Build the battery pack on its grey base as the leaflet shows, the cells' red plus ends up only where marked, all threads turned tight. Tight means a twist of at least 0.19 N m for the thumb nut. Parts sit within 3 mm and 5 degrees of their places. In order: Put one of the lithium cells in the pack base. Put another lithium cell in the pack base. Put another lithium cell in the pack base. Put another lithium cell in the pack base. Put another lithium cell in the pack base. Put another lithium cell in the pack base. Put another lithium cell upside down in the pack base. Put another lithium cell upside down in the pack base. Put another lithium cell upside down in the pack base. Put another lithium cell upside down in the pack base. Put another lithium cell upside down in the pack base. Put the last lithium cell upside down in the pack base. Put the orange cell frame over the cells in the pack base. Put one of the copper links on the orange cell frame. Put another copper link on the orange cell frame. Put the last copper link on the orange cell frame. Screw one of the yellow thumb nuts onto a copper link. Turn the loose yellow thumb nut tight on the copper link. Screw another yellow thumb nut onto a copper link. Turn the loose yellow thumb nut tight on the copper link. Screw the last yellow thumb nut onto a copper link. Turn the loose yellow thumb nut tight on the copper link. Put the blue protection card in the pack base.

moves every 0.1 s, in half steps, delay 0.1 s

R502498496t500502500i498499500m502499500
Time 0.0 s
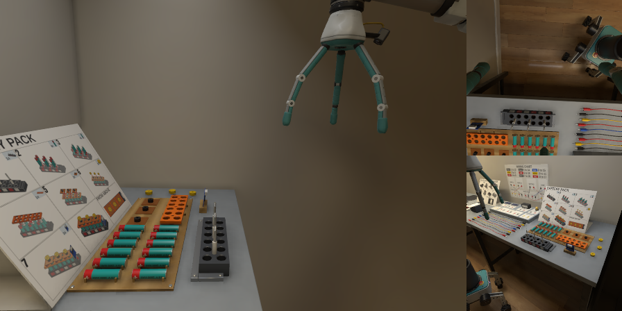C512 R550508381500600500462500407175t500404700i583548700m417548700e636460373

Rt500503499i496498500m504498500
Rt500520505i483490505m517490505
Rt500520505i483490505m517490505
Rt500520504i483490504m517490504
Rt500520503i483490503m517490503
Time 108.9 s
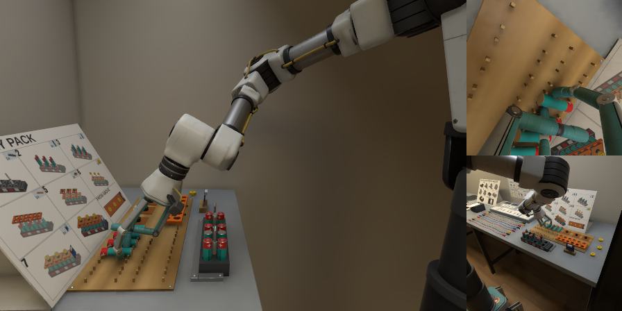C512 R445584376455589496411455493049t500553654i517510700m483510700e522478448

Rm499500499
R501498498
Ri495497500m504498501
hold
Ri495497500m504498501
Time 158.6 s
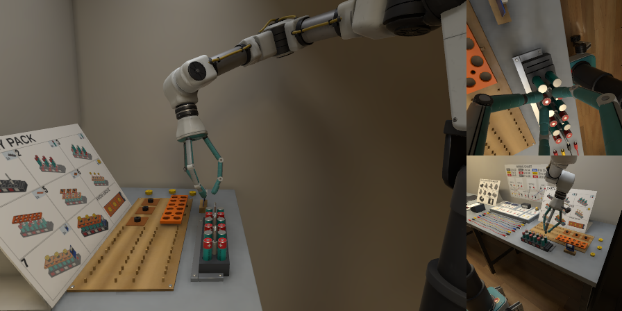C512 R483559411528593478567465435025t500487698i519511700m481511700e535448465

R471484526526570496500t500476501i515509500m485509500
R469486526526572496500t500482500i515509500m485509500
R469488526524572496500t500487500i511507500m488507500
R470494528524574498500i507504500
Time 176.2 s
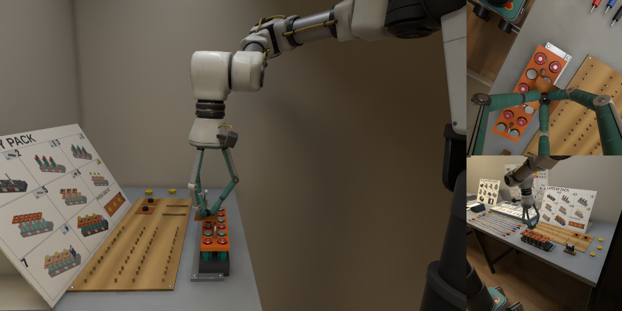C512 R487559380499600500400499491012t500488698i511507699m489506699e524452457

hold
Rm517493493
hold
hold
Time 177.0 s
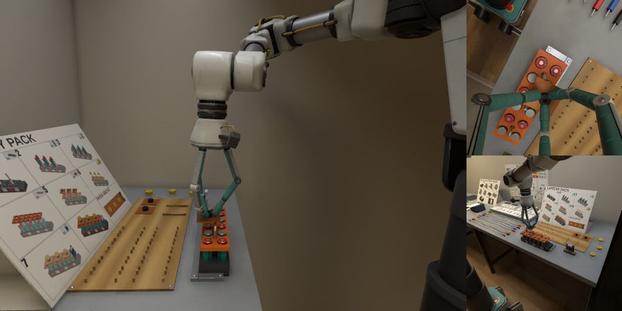C512 R489559379500600500400500491012t500488698i511506699m490507698e524452456

R525504467499496502500
R514504482
R508508492
R503510497
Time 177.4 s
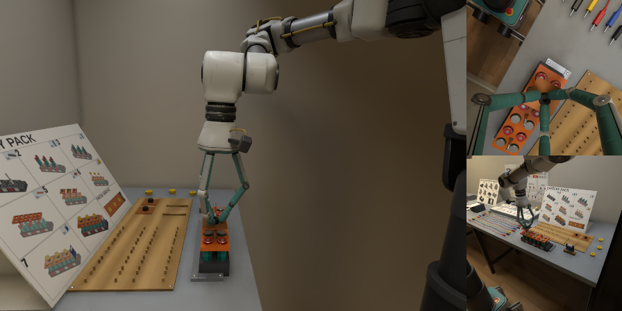C512 R493560373498600499401498489012t500488698i511506699m489507698e522454454

R503518497
R501524498e497506495
R503526497e497508495
R501522498
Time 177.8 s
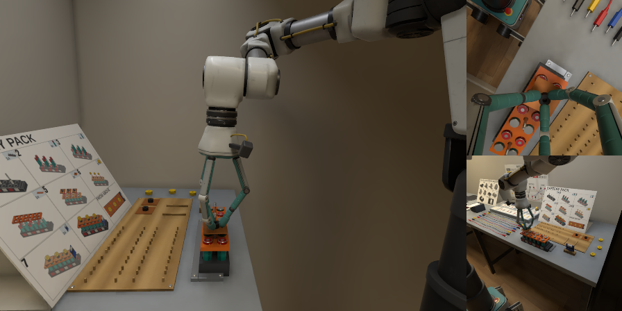C512 R493562373498600499401498489012t500488698i511506699m489507698e521455454

R502516500i483492493
R502510500
hold
hold
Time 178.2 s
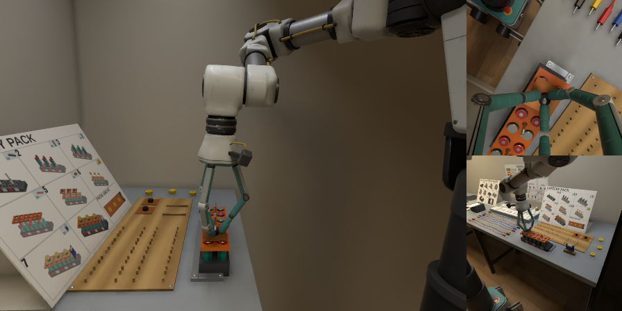C512 R493566373498600499401498489012t500488698i511507699m489507698e520456453

hold
hold
Rt500505498i491496497m508496497
Rt500499500i500500501m500500501
Ri501500500m499500500
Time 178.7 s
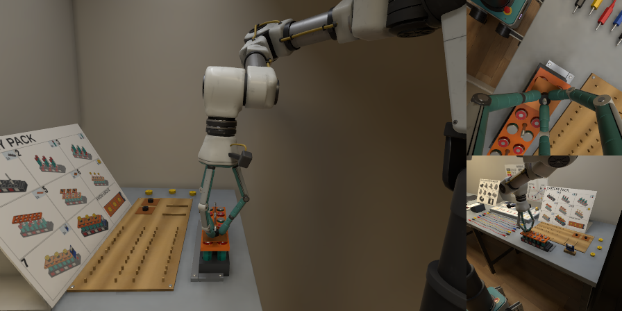C512 R493567373498600499401498489012t500488698i511507699m489507699e521456453

Rt500499500i501501500m499501500
Rt500498500i502501499m499501499
Rt500497500m498501500
Ri502501500m498501500
Rt500498500i503501500m497501500
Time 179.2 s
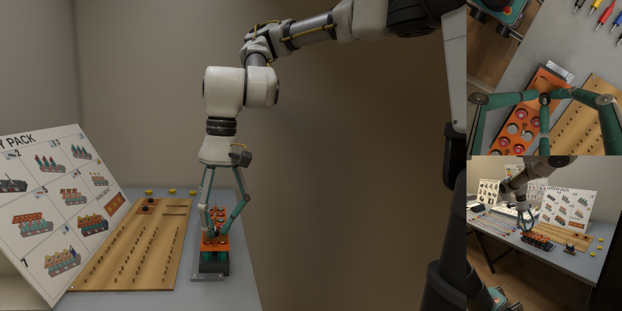C512 R493567373498600499401498489019t500484698i514508699m486508699e521456453

R501486498t500498501i503501501
R501466498t500498501m498501501
R488450511
R467446535t500499500
R441460562502500500500
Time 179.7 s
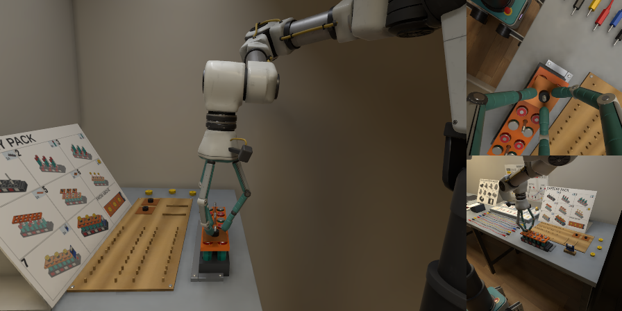C512 R492563374498600498401498489026t500481699i517510700m483510700e521455454

R422478583
R410496592501502498500e526484522
R407510597e521486517
R405518598
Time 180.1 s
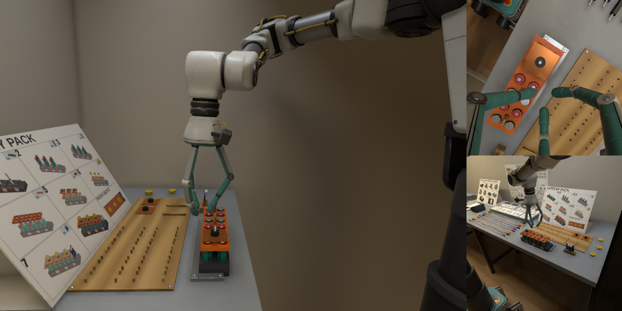C512 R482559385499600499401498489026t500480699i517510700m483510700e526451458

R407522597
R405522598502502501500
R407524597
R407524597502502500500
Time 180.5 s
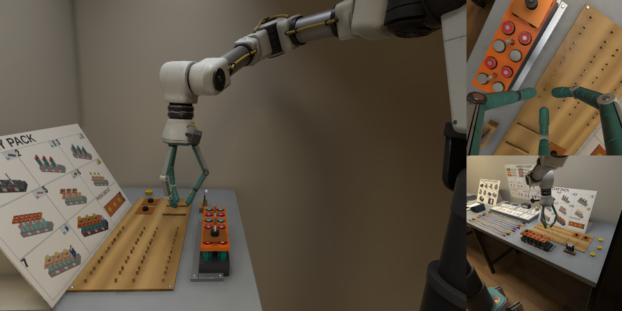C512 R467562401500600499401499490026t500480699i517510700m483510700e527450459

R407526599502502500500e476510479
R407524597e471512474
R407524597e465512467
R409526597502502501500e459522461
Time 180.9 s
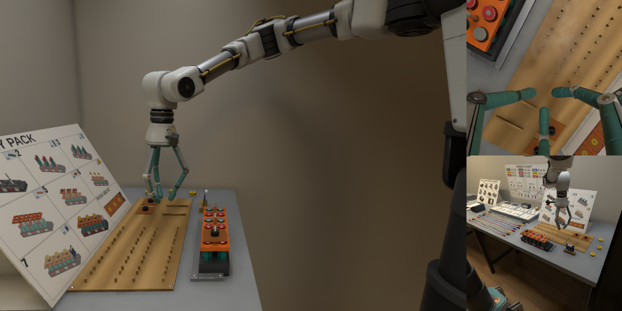C512 R452567417500600499400500491026t500480699i517510700m483510700e524452456

R410528594
R425534578502502501500
R451542551
R477540524
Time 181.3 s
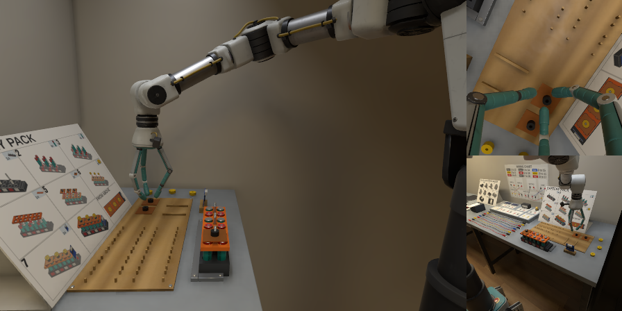C512 R437572432501600500400500492026t500480699i517510700m483510700e517455450

R494528508
hold
hold
hold
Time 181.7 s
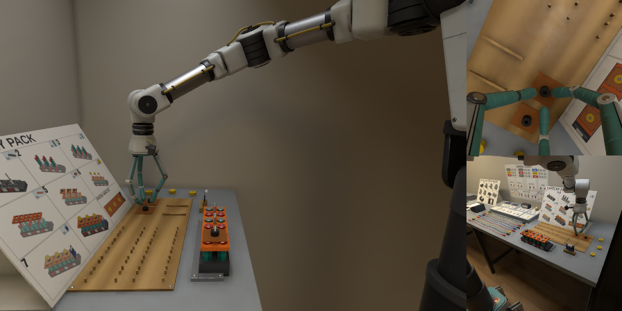C512 R434577436500600500400500492026t500480699i517510700m483510700e515459447

hold
R505510495500500500500
R506522492
R506530492
R505528495
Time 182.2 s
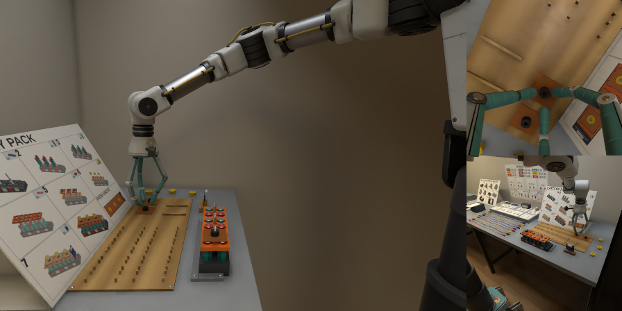C512 R434578435500600500400500492026t500480699i517510700m483510700e514460446

R503518497
hold
hold
hold
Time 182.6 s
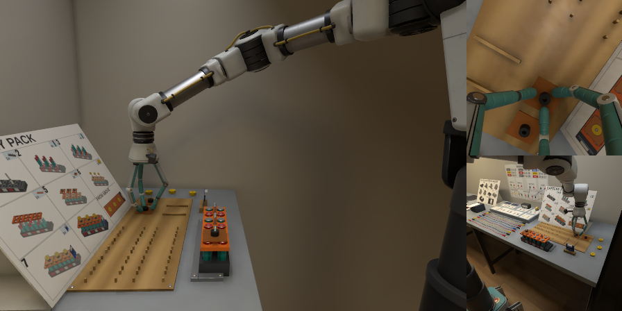C512 R434583435500600500400500492026t500480699i517509700m483509700e514463445

Rt500502500i497499500m503499500
Rt500505500i495498500m505498500
Rm505498500
Rt500505500i496498500m504498500
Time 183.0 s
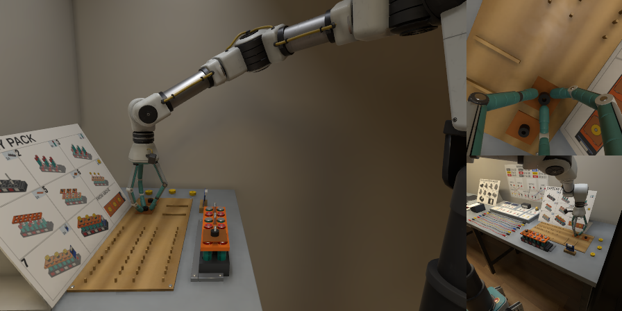C512 R434583435500600500400500492019t500484699i513508699m486508700e514463445

Rt500503499i496497498m504497498
Rt500508497i490494496m511494496
Rt500512495i484491493m516491493
Rt500512496i484491494m516491494
hold
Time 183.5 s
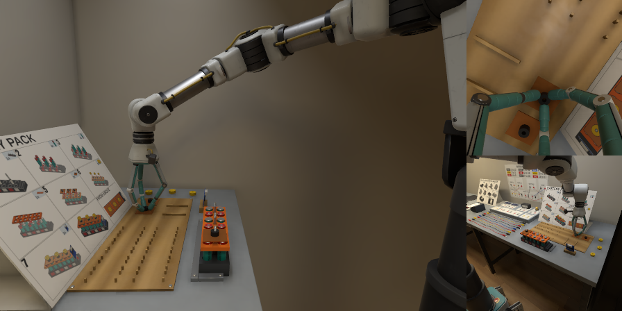C512 R434583435500600500400500492012t500487698i511506699m489506699e514463445

hold
R503478497
R509458494
R530436478e523458534
R556422461
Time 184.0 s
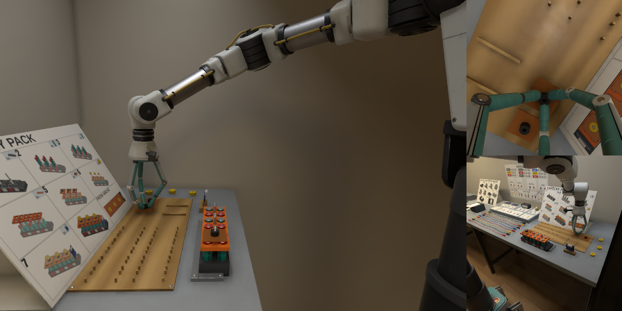C512 R434580434500600500400500492012t500487698i511506699m489506699e514462446

R577416446
R589414437
R596420431
R599428426
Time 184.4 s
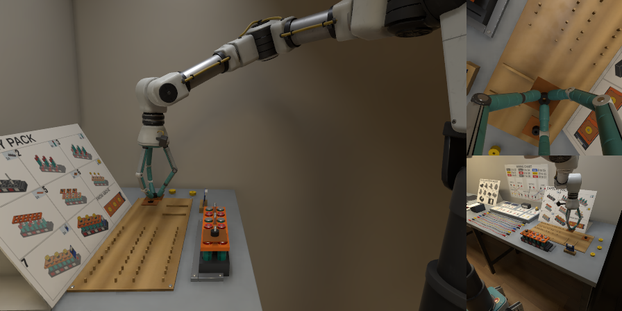C512 R446568427500600501400500492012t500487698i511506699m489506699e522453454

R604444423i484491493m516491493
R607460418e541484533
R613478416e537490526
R615490414
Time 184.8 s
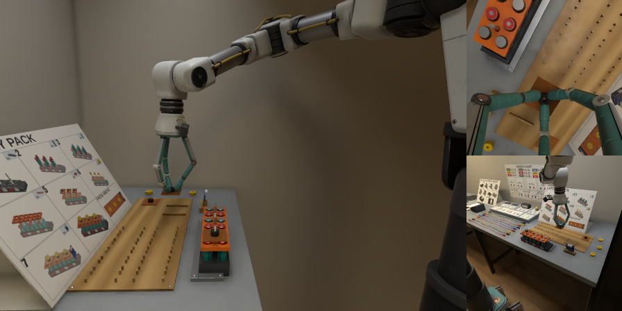C512 R461559414499600501400499492012t500487698i511506699m489506699e530449461

R615496416
R611498417498500499500
R594498429
R573498447
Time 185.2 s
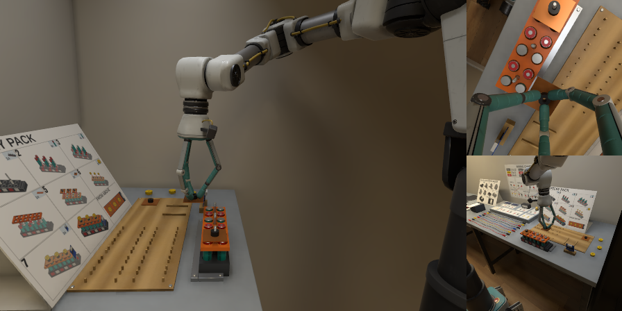C512 R479559401500600500400500492012t500487698i511506699m489506699e534449464

R547500466
R526498481
R512498491
hold
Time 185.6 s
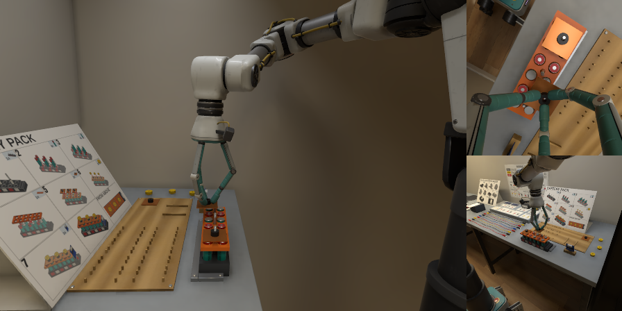C512 R486559396500600500400500492012t500487698i511506699m489506699e535451465

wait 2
R513500484
R522502472i483492493m517491493
R532504461500500502500
R534504461499498502500e492506494
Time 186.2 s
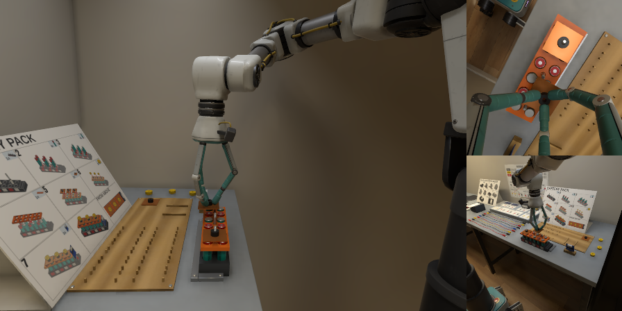C512 R487559394500600500400500492012t500487698i511506699m489506699e535451464

R526506471e498502499
R516506482
R506508492500500502500
R503510495
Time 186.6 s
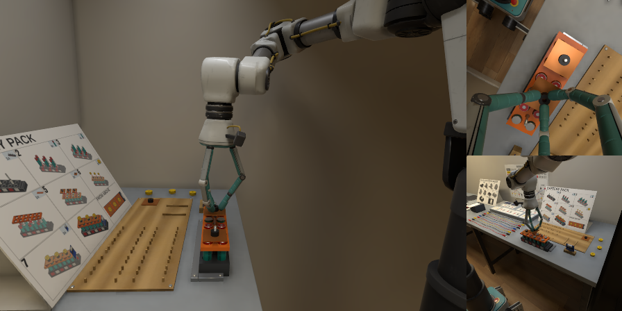C512 R491560390499600499400499491012t500487698i510507699m489506699e533452463

R503518497
R504524499
R502526500
R502524500
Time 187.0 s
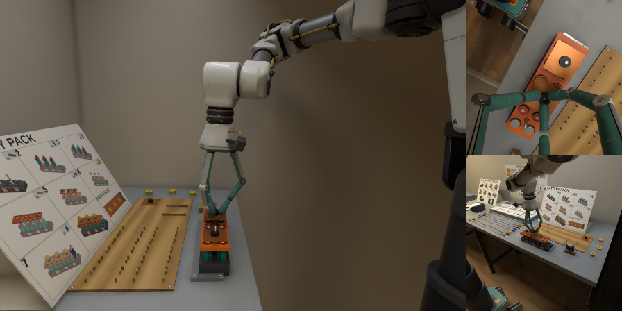C512 R491563389499600500400499491012t500487698i510507699m489506699e532453463

R501516498
R501510498
hold
hold
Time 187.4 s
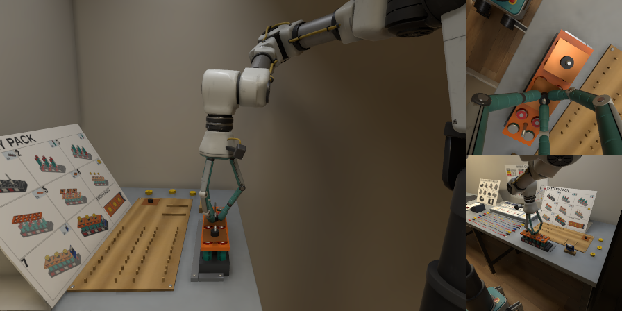C512 R491567389499600499400499491012t500487698i510507699m489506699e531454462

hold
Rt500508497i488493495m513494495
Rt500503499i496498498m504498498
Rt500499500i501500500m499500500
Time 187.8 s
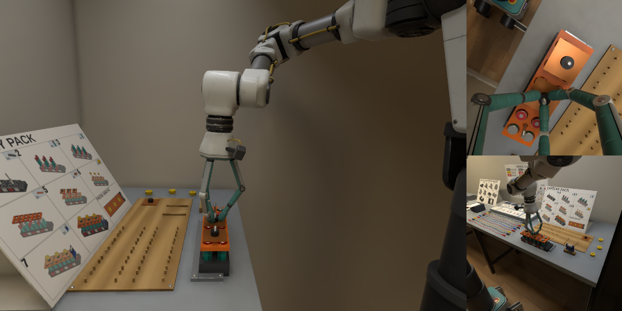C512 R491567389499600499400498491012t500487698i510507699m489506699e531454462

Rt500499500i501501500m499501500
Rt500498500i501501500m499501500
Rt500498500i502501500m498501500
Rt500497500i503502500m497502500
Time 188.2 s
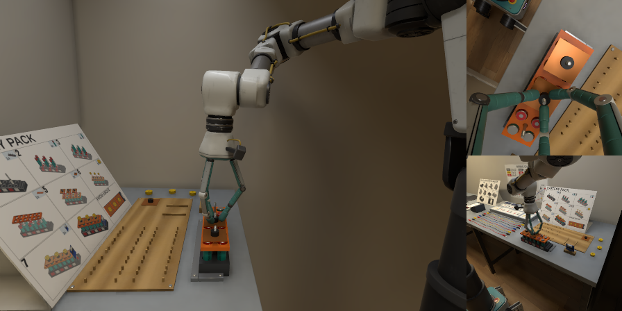C512 R491567389499600499400498491016t500485699i512507699m488507699e531454462

Rt500499500
Ri501501500
hold
R503494497
R503476497
R499456502t500499500i501500500m499500500
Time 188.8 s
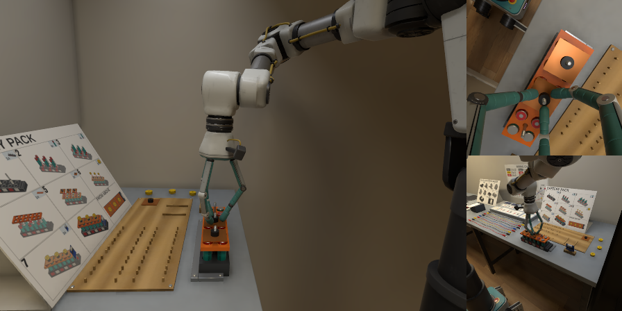C512 R491567389499600499400499491021t500483698i515509699m485509699e531454462

R477446524t500498500
R452450549t500498501i502501501m498501501
R430468573t500498501e525476517
R415488589e517480512
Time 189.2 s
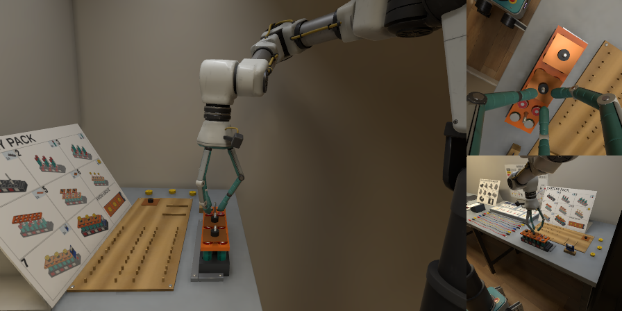C512 R489560392498600499400498491024t500482699i516509699m484509699e534452464

R409504597
R405514598502500500500
R405520600
R405522598502500500500
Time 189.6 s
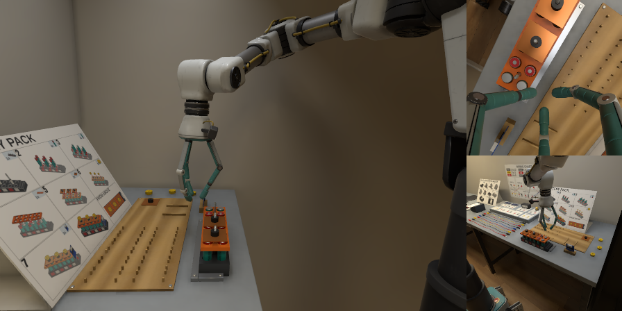C512 R475560407499600499400499491026t500481699i517510700m483510700e536449465

R407524597
R407524597
R407524599e458508471
R407524597
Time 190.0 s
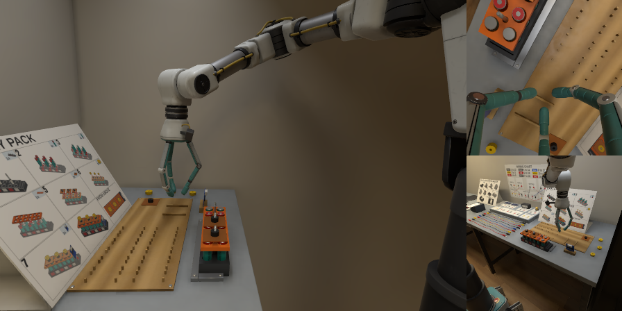C512 R460564423500600500400500491026t500481699i517510700m483510700e532451463

R407524599
R405522598
R409526597502502500500
R415530589
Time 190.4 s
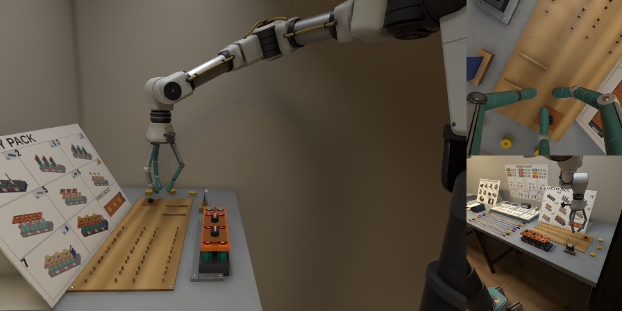C512 R445569439500600500400500491026t500481699i517510700m483510700e525453457

R438538565
R466544537
R489534515
R499520504
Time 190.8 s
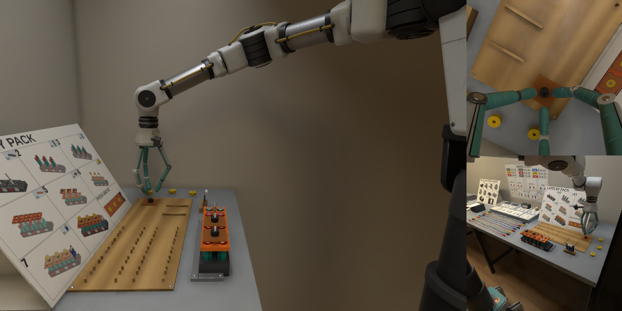C512 R433575451501600500400501492026t500481699i517510700m483510700e516460448

hold
R501500498
hold
hold
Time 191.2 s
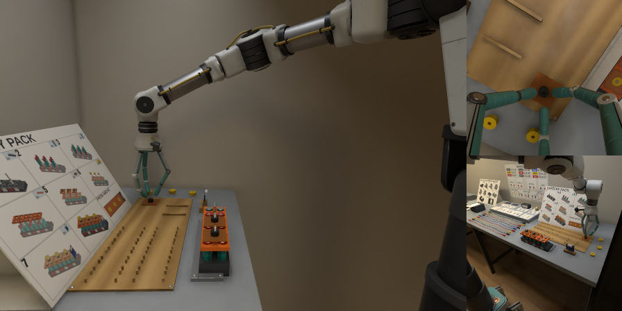C512 R432578452501600500400501492026t500481699i517510700m483510700e515462447

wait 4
R506494499
hold
hold
R503496497
hold
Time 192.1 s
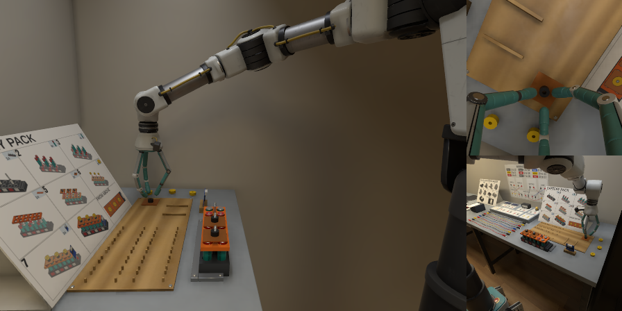C512 R433577452500600500400500492026t500481699i517510700m483510700e515462447

R503500495
R505510495500498500500
R506520492
R507528494
R505526495
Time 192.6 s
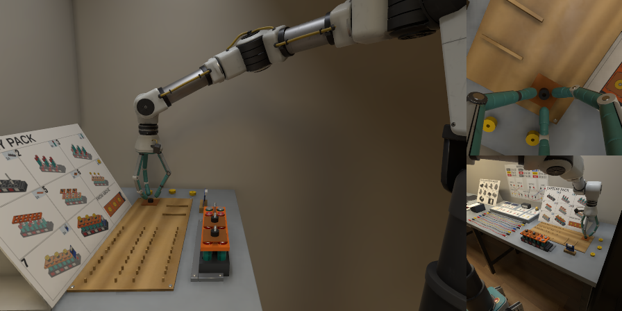C512 R433580451501600500400501492026t500481699i517510700m483510700e515463446

R505518497
hold
R503500497500500502500
hold
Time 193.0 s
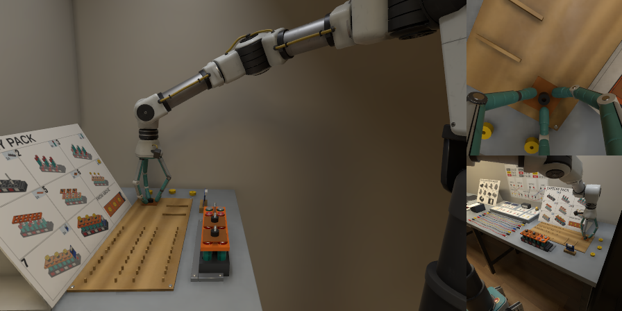C512 R433583451501600500400501491026t500481699i517510700m483510700e514465445

Ri501500500
hold
Rt500505500i496497500m505498500
hold
Rt500505500i496497500m505498500
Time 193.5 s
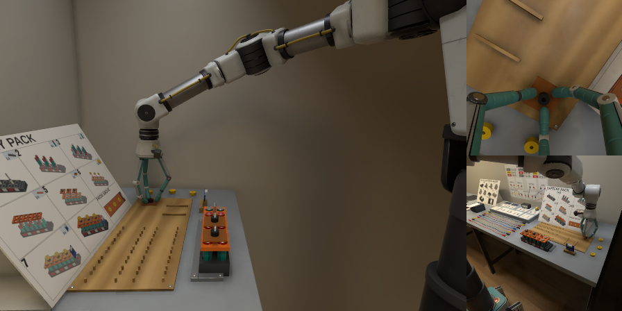C512 R433583451500600500400500491026t500481699i517510699m483510700e515465446

Rt500502499i497498499m503498499
Rt500507497i491495496m508495496
Rt500512496i486492494m514491494
Rt500513496i485492494m515491494
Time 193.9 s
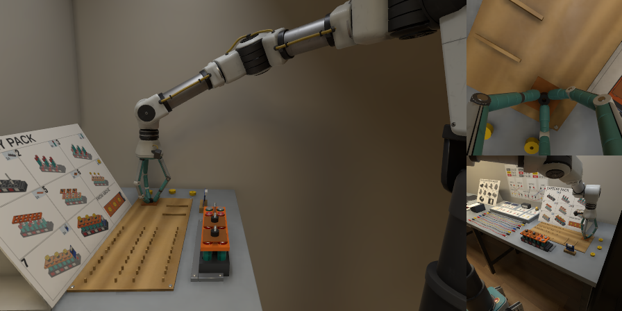C512 R433583451500600500400500491013t500487698i511506698m489507698e515465446

Rt500512496
Rt500511496m515490494
hold
hold
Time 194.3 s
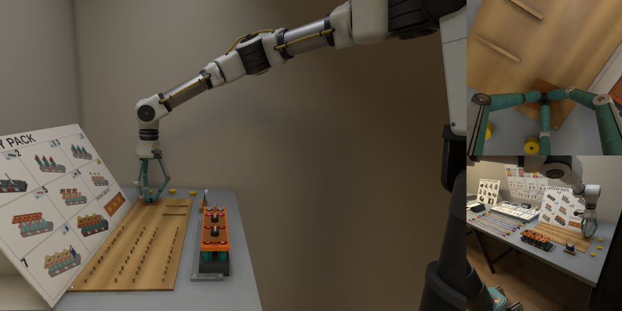C512 R433583451500600500400500491012t500488698i511505698m489508698e515465445

R505478497
R511458493
R532436478
R556422461
